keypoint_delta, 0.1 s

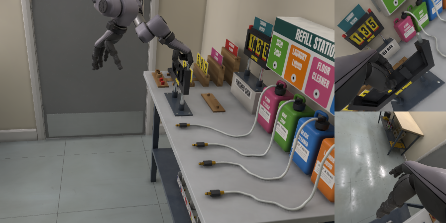R -194 428 1201, 16 97 -18, -84 23 49, 96, tips 15 -12 123, 26 105 124, 5 106 125, -16 106 122, -40 102 103. L 102 511 1471, 8 100 1, -99 9 -7, 17, tips 15 -31 124, 22 -63 125, 5 -63 125, -11 -40 66, -27 -38 59. Base. Camera 1453, 3 45 89, 100 -6 0

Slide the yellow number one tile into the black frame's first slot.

R500500500 L500473500495501501504501501t500501500i500500500m500500499r500500500l500500500 B500500500
